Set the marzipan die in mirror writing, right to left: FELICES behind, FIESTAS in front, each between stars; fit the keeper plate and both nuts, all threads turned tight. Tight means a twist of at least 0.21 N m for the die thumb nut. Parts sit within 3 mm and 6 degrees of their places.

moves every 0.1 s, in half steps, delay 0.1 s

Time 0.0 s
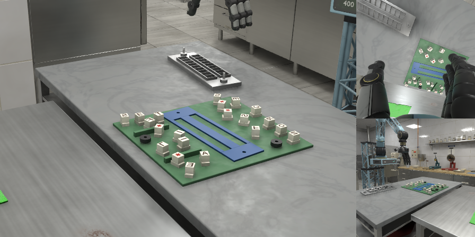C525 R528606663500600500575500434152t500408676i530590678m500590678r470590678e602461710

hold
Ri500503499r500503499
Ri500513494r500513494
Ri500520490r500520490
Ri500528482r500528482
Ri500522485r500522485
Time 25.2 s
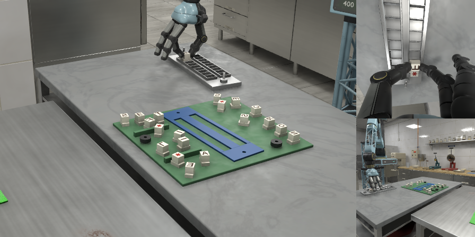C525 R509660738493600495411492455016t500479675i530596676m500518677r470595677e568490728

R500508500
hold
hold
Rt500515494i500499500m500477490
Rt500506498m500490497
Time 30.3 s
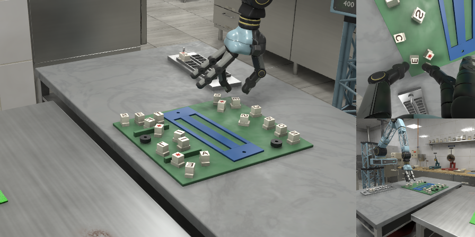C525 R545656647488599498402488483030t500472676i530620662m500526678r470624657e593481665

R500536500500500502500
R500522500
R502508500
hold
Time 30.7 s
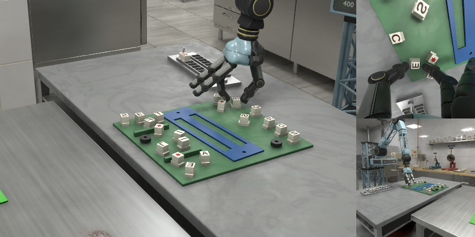C525 R545662648488599498402488483030t500472676i530625657m500526678r470624657e590485663

hold
R500500500t500501500m500498500
Rt500505500m500495500
Rt500506500m500494500
Rt500503499m500498499
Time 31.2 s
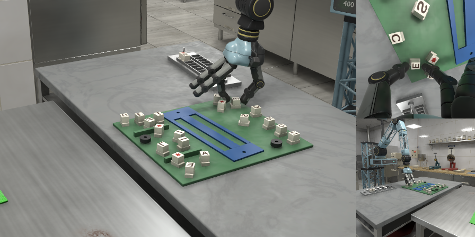C525 R545662648488599498402487483026t500474676i530625657m500523679r470624657e589485663

Rt500508498i500498501m500488496r500499501
Rt500502500i500500499m500498500r500500499
Rt500505499i500499500m500493498r500499501
Rt500510497i500495505m500485495r500496503
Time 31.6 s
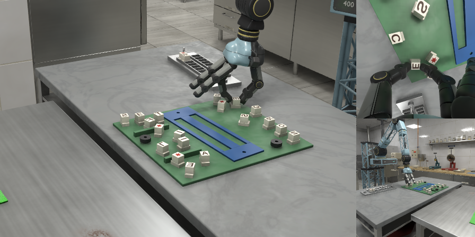C525 R545662648488599498402487483019t500478676i530623658m500520678r470623659e589485663

Rt500513495i500494505m500480492r500494505
Rt500511496i500492506m500484494r500491507
Rt500509496i500490507m500487495r500492506
Rt500507497i500494505m500489496r500492506
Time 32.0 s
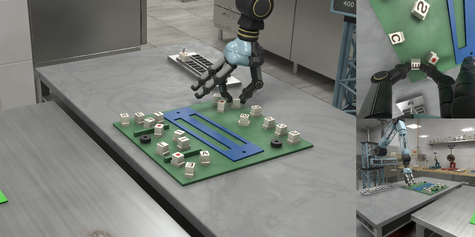C525 R545662648488599498402487483017t500479676i530613666m500519678r470616665e589485663

Rt500506498i500498502m500490497r500492505
R500486500m500491497r500492505
R500468502t500507498i500499500m500490497r500494504
R494436515500498500500m500491497r500493504
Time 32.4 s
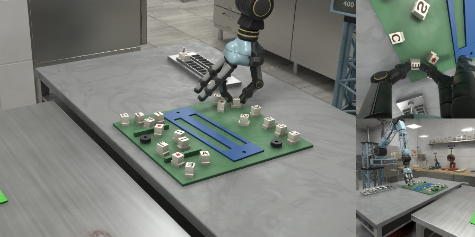C525 R545661648488599498402488483017t500478676i530608671m500519678r470606671e591483665

R487408534500496500500
R472422569500492500500t500506498r500498501e529446565
R457462603500490498500m500492497r500498501e494474564
R449492619500488498500r500498501e471494565
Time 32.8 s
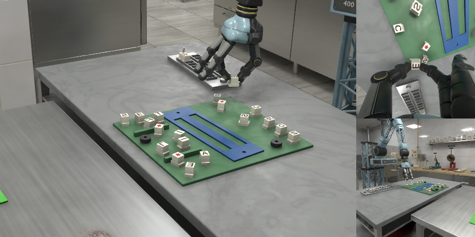C525 R541645658487599497403487479017t500478676i530602674m500519678r470601674e596472677

R446498624500488500500i500507496r500499500e465500563
R451498626502486500500r500499500e466502561
R452498624502486500500r500499500e467506556
R451500622500486500500m500491497r500497501e468508560
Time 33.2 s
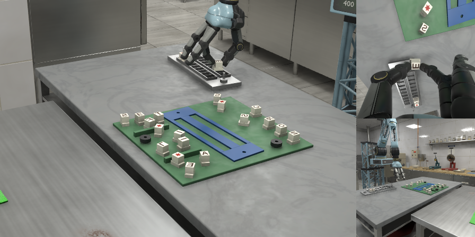C525 R530645685488599496406488469018t500478676i530606672m500519678r470599674e589473691

R450498617500488500500r500496502e469510573
R452498616502488500500e470512579
R451498620502488500500e471512581
R454502616500490500500e472516579
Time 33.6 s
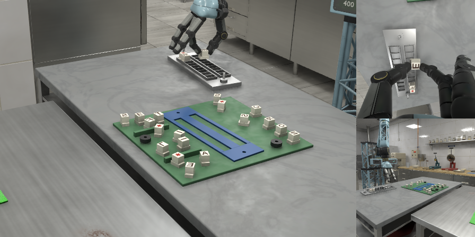C525 R520644710489599495409488460017t500478676i530607671m500519678r470596676e583475708

R456506607500492502500e474520572
R467516582500494502500
R479532550
R490536524
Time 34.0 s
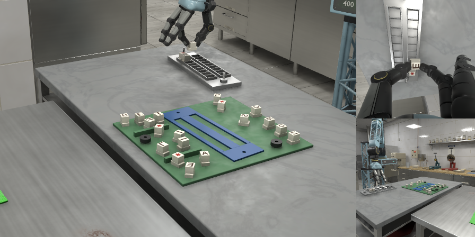C525 R512647731489599494411488455017t500478676i530607671m500519678r470595676e577480721

R496526507
R500510500
hold
hold
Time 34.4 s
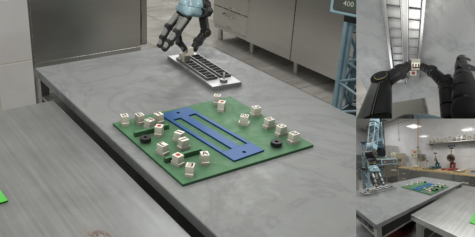C525 R511652733489599494411487455017t500478676i530607671m500519678r470595676e574483722

R502500500
hold
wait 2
R500502500
R500506500499500498500
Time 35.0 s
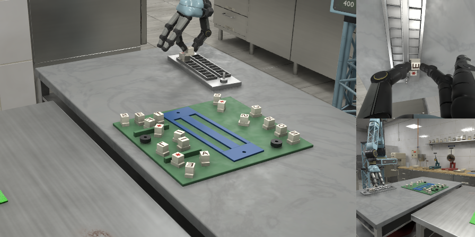C525 R511652733489599494411487455017t500478676i530607671m500519678r470595676e574483722

R500510500497498495500
R500512502497498495500
R498512501497500497500
R500510500497500497500
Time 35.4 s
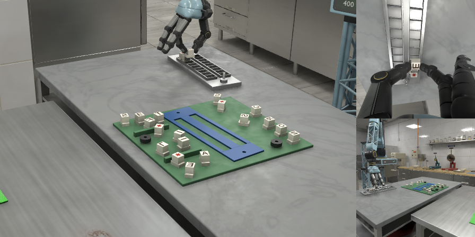C525 R511654733492599492411489455017t500478676i530607671m500519678r470595676e572485724

R502512500
R500512500499500498500
R500510500
R500510500
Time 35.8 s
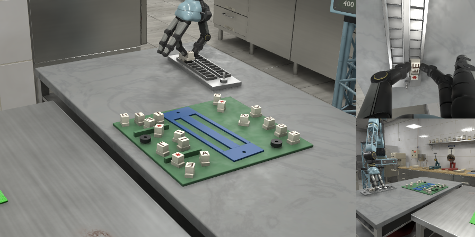C525 R511657733494599491411490455017t500478676i530607671m500519678r470595676e570487725

R500510500
R500512500
R500512500
R500510500
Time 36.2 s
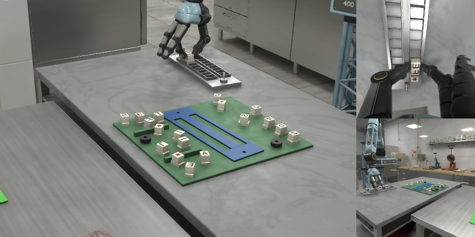C525 R511659733494599491411490455018t500478676i530607671m500519678r470595676e569489726

R500506500
R500504500
hold
hold
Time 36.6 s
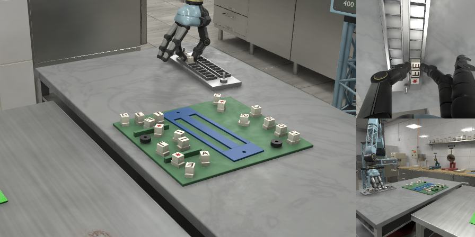C525 R511661733494599491411490455018t500478676i530607671m500519678r470595676e568490726

hold
Rt500503499i500501500m500496499
Rt500501500m500499500
R500502500t500499500m500501500
Rt500499500i500500501
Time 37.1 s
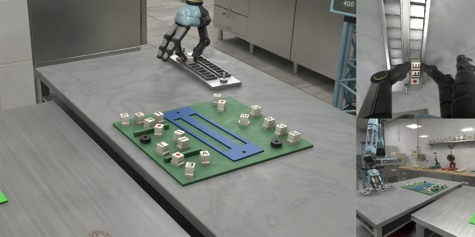C525 R511661733494599491411490455019t500478676i530607671m500520678r470595676e568490726

Rt500499500i500500501m500501500
Rt500498500i500499501m500501500
Rt500495500m500504500
Rt500495500
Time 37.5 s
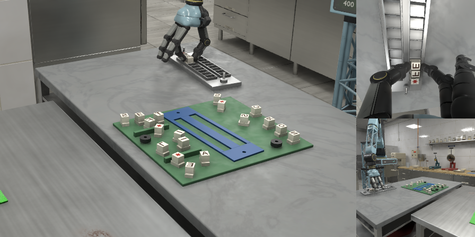C525 R511661733494599491411490455023t500475676i530607671m500522678r470595676e568490726

Rt500497500i500506496r500510495
Ri500509493m500502500r500517491
Rt500499500r500517490
Ri500507495r500512492
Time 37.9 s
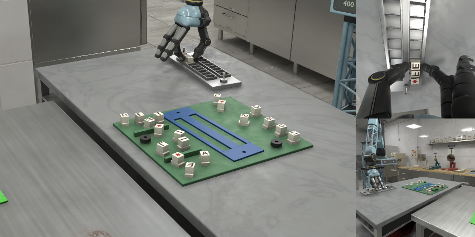C525 R511661733494599491411490455029t500473676i530611668m500525678r470610669e568490726

Ri500505496
R502498500
R502496500i500506495
R500492500t500499500i500506496
